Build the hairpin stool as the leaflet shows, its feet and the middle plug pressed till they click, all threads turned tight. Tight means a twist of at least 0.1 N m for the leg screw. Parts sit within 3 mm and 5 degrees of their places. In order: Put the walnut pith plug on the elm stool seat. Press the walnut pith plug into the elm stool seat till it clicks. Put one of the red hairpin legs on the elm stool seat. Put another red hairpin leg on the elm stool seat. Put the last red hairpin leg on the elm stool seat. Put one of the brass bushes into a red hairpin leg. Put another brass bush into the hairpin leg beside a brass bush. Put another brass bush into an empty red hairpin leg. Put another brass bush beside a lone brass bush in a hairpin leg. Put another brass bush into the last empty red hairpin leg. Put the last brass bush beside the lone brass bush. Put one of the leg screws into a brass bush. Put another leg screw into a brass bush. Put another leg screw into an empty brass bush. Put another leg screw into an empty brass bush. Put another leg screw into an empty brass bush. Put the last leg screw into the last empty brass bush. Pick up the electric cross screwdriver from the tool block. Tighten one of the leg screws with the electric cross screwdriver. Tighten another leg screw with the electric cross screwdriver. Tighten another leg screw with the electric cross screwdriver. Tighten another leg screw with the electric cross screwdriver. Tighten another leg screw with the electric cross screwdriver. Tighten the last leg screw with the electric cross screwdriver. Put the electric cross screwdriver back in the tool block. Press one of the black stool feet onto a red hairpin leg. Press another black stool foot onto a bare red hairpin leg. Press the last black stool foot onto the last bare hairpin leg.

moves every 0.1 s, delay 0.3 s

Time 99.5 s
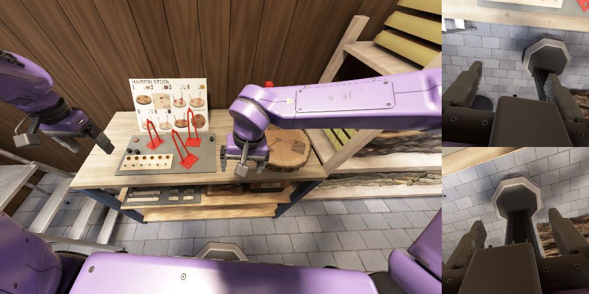C552 R516597306500600500600500495094e593522278 L404588317500600500600500495094e455503256 E503552

hold
B499500497
B498500488
B497500475
B495500461
R502500499 L502499500 B493500450
L503499500 B491500441
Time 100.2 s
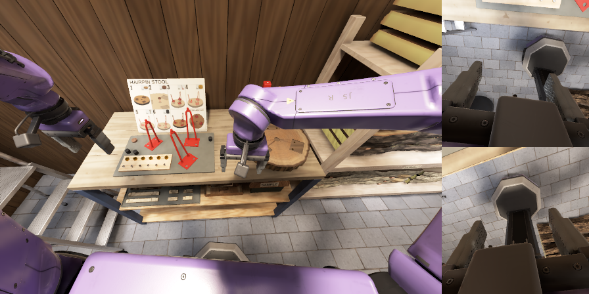C552 R516597306500600500600500495094e592522278 L404588317500600500600500495094e455503256 E503552

L502499500 B490501433
R501499499 B489501426
L500500500 B488501423
R501500500 B488501422
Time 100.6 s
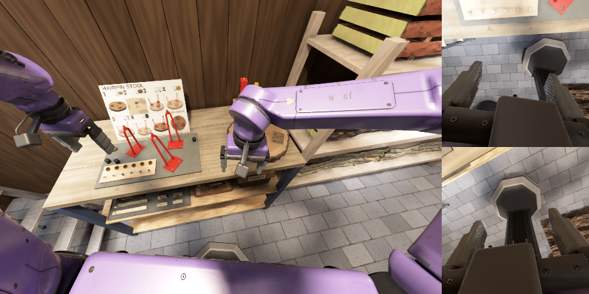C552 R516597306500600500600500495094e593522277 L405588317500600500600500495094e455503256 E503552

B488501421
B489501423
B490501428
B491501435
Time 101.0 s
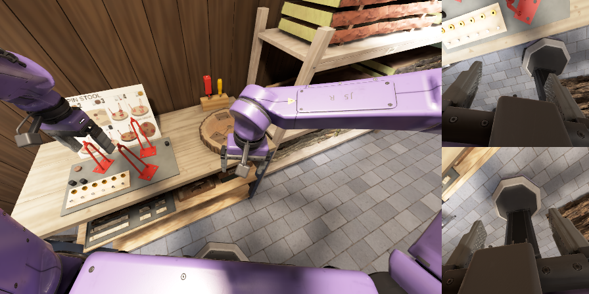C552 R517597306500600500600500495094e591523281 L405588317500600500600500495094e453503256 E503552

B491501443
B493500453
L499500499 B495500464
R498500500 B496500476
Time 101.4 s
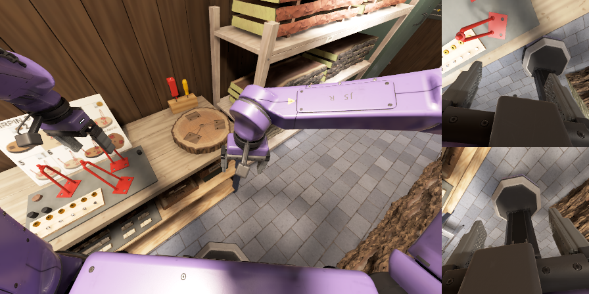C552 R517597306500600500600500495094e593523277 L405588317500600500600500495094e454503257 E503552

R498500501 B498500489
L498500499 B505500499
B516500504
B529500507
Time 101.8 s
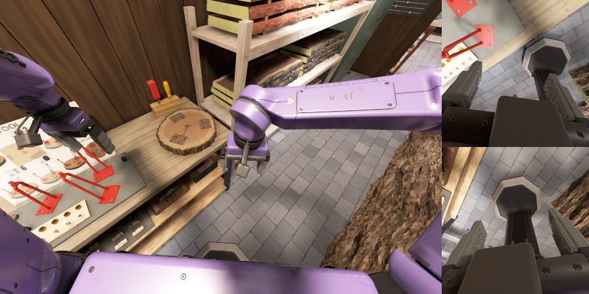C552 R516597306500600500600500495094e592523278 L405588317500600500600500495094e454503257 E503552

B541501509
B552501512
B559501512
B563501513
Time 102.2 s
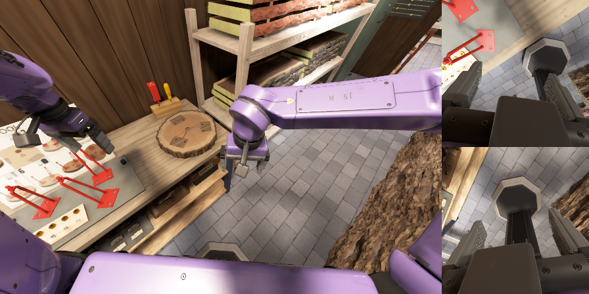C551 R516597307500600501600500495094e593523277 L404587317500600501600500495094e455503256 E503552

B565501514
B564501514
B559501513
L500500500 B551501512
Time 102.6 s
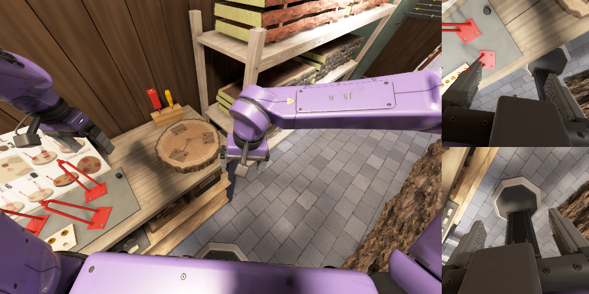C552 R516597306500600500600500495094e593523277 L404588317500600500600500495094e455503256 E503552

B542500509
B531500506
B517500504
hold
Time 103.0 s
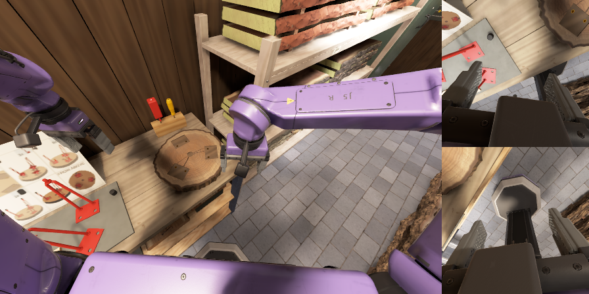C552 R516597306500600499600500495094e593522274 L404588316500600500600500495094e455503253 E503551

hold
hold
hold
hold
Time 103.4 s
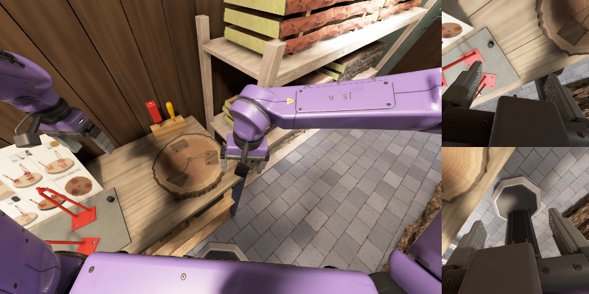C552 R516597306500600500600500495094e593523277 L404588317500600500600500495094e454503256 E503552

hold
hold
hold
E501500
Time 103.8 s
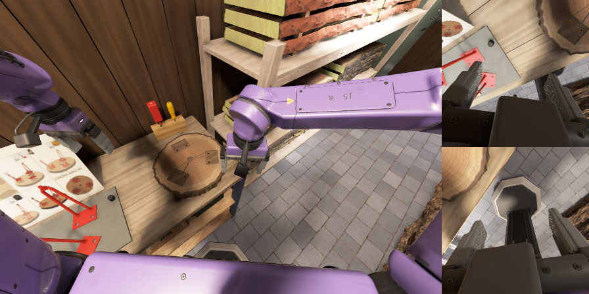C552 R516597306500600500600500495094e593522277 L404588317500600500600500495094e455503256 E503552

E515499
E542498
E576497
E608495
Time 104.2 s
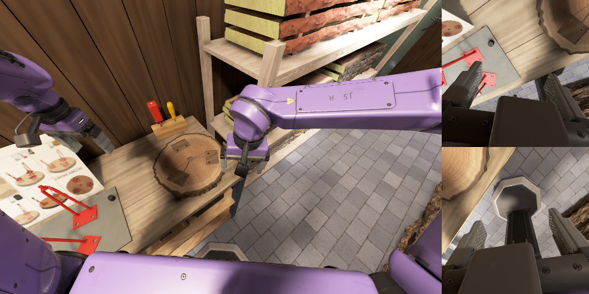C552 R517597306500600500600500494094e593523277 L405588318500600500600500494094e455503257 E504551

E630494
E638494
E631494
E610495
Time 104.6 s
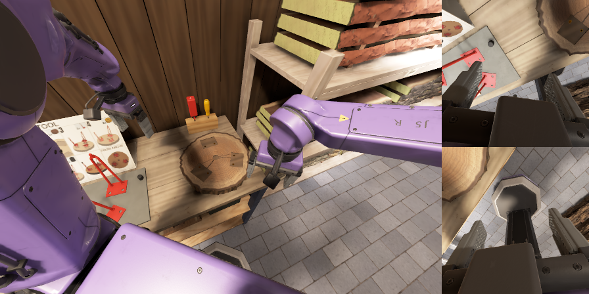C551 R544597295500600500590500457094e604523239 L445588347500600500590500457094e468503272 E526550

E576496
hold
hold
hold
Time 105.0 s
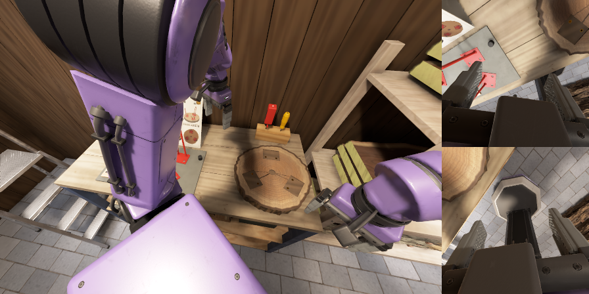C550 R569598269500600500562500421094e597523192 L503589360500600500562500421094e490503282 E552549

hold
hold
hold
hold
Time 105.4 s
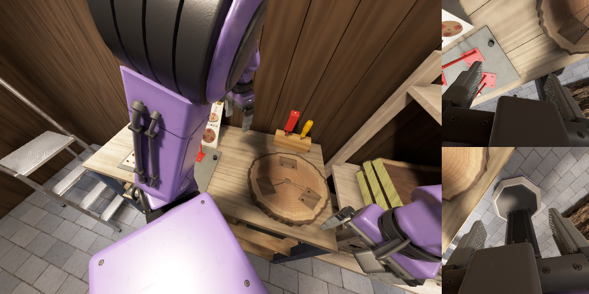C549 R572598262500600500554500416094e593523183 L516589359500600500554500416094e496504283 E558549

L490501514500495500500
L479502530501490500500
L464506545501484500500
L453510551501481501500e509508540
L443513550501480501500e517513541
L437514545502479501460e514514541
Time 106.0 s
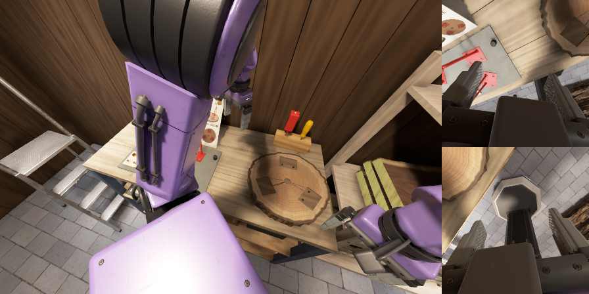C549 R572598262500600500554500416094e592523183 L511589365500600500560500420094e495504291 E558549

L432513536503479501460e501510538
L428514527503478501468e489507535
L424514517503477501500e483505530
L422515510502476500500e479504527
